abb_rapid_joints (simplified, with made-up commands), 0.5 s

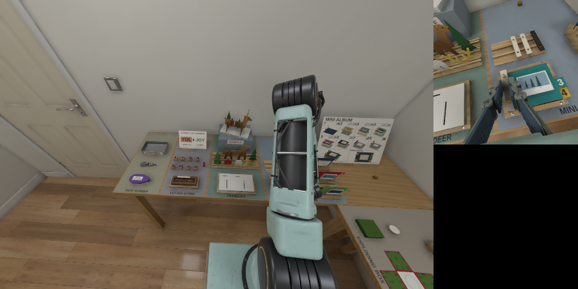R joints 3 53 -34 139 139 60 24, 443 -178 81, 64 -2 -77, -1 -100 1, 15. Torso joints 441. Base. Camera 1 139 780, 71 3 -71, 5 -100 0
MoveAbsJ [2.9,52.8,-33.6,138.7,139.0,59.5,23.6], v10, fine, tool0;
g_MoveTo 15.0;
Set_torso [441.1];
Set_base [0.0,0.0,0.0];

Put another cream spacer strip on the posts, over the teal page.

MoveAbsJ [3.4,55.0,-32.7,137.8,140.5,60.6,22.9], v30, fine, tool0;
g_MoveTo 9.0;
Set_base [0.0,0.1,0.0];
